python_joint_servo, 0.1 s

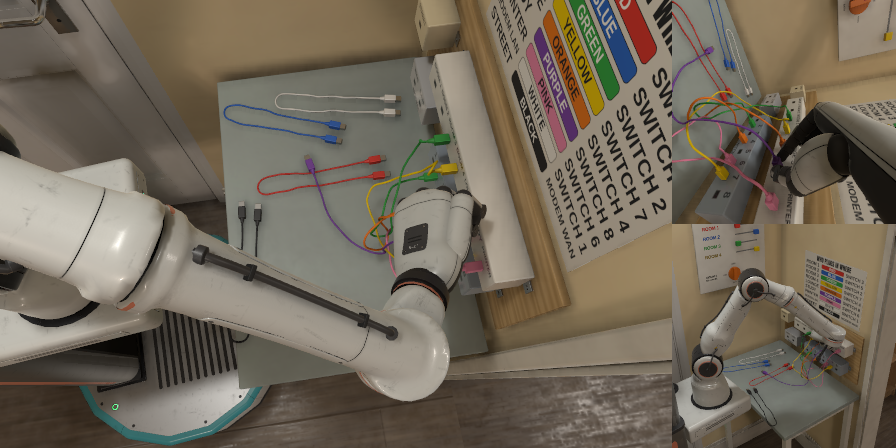R joints 29 26 107 -87 -73 26, 674 -102 244, 66 7 -75, 6 99 15, 0, tips 23 51 176, 23 82 178, 9 64 89, -15 61 79, -31 60 72. Torso joints 556. Camera 451 -270 920, 7 32 -95, 97 -24 -1
arm.servo_j([0.513, 0.459, 1.860, -1.515, -1.271, 0.458])
arm.gripper.move(0.000)
arm.move_thumb(0.023, 0.051, 0.176)
arm.move_index(0.023, 0.082, 0.178)
arm.move_middle(0.009, 0.064, 0.089)
arm.move_ring(-0.015, 0.061, 0.079)
arm.move_little(-0.031, 0.060, 0.072)
torso.move(0.556)

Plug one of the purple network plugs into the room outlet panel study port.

arm.servo_j([0.513, 0.460, 1.860, -1.514, -1.269, 0.456])
arm.move_thumb(0.025, 0.071, 0.170)
arm.move_index(0.026, 0.063, 0.171)
arm.move_little(-0.030, 0.059, 0.072)
